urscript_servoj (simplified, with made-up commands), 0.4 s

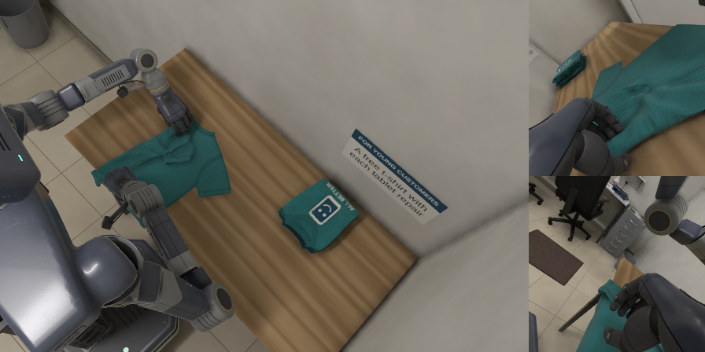R joints 48 37 -115 116 44 -53 -17, 238 71 863, 1 14 -99, 0 99 14, 23, tips 15 28 124, 21 66 125, 4 66 125, -13 66 121, -27 68 109. L joints 34 42 -51 59 74 -87 -89, 505 145 818, -1 -11 -99, 8 99 -11, 31, tips 15 -24 125, 21 -70 125, 4 -70 126, -13 -70 122, -28 -71 110. Torso joints 613. Base. Camera 100 -472 2163, 34 20 -92, 69 -71 10
right: servoj([0.8432, 0.6391, -2.0046, 2.0260, 0.7760, -0.9331, -0.2927])
right: rq_move(194)
right: set_thumb([0.015, 0.028, 0.124])
right: set_index([0.021, 0.066, 0.125])
right: set_middle([0.004, 0.066, 0.125])
right: set_ring([-0.013, 0.066, 0.121])
right: set_little([-0.027, 0.068, 0.109])
left: servoj([0.5856, 0.7383, -0.8854, 1.0222, 1.2995, -1.5141, -1.5480])
left: rq_move(173)
left: set_thumb([0.015, -0.024, 0.125])
left: set_index([0.021, -0.070, 0.125])
left: set_middle([0.004, -0.070, 0.126])
left: set_ring([-0.013, -0.070, 0.122])
left: set_little([-0.028, -0.071, 0.110])
set_torso([0.613])
set_base([0.000, 0.000, 0.0000])

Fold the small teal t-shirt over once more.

right: rq_move(193)
left: servoj([0.5873, 0.7414, -0.8915, 1.0284, 1.2857, -1.5135, -1.5399])
left: rq_move(202)
left: set_thumb([0.015, -0.030, 0.125])
left: set_index([0.021, -0.067, 0.126])
left: set_middle([0.004, -0.066, 0.126])
left: set_ring([-0.013, -0.064, 0.122])
left: set_little([-0.027, -0.067, 0.110])
